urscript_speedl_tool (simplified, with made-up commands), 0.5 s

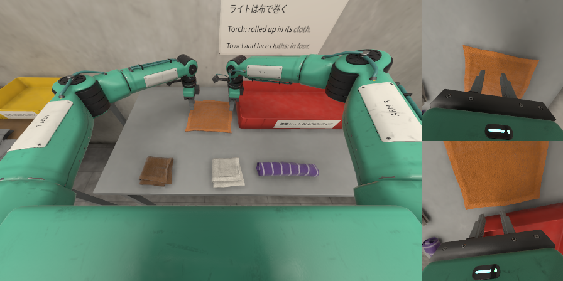R 108 513 583, 0 100 -1, 5 1 100, 35. L -102 513 592, 0 100 0, 4 0 100, 36. Base. Head 0 55. Camera 626, 0 82 57, 100 0 0

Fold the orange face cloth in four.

right: speedl(in_tool([0.000, 0.000, 0.000, 0.00, 0.00, 0.00]), a=5)
right: rq_move(173)
left: speedl(in_tool([0.000, 0.001, 0.000, 0.00, 0.00, 0.00]), a=5)
left: rq_move(172)
set_base([0.199, 0.013, 0.004])
set_head([0.00, 0.00])
